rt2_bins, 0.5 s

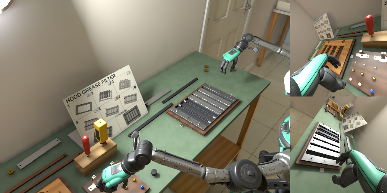R 469 -406 152, 0 0 -100, 63 78 0, 40, tips 14 20 124, 24 74 126, 7 75 125, -10 40 66, -21 40 59. L 658 594 167, 0 0 -100, -84 -54 0, 49, tips 15 -15 124, 24 -79 125, 6 -79 125, -10 -40 66, -22 -39 59. Base. Camera 337 1007 991, 35 -70 -62, -89 -45 1

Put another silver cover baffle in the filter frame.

0 128 128 128 128 128 128 149 128 128 128 128 128 128 128 128 128 128 128 128 128 128 128 128 128 128 128 128 128 125 128 128 128 128 128 128 128 128 128 128 128 128 128 128 128 136 234 95
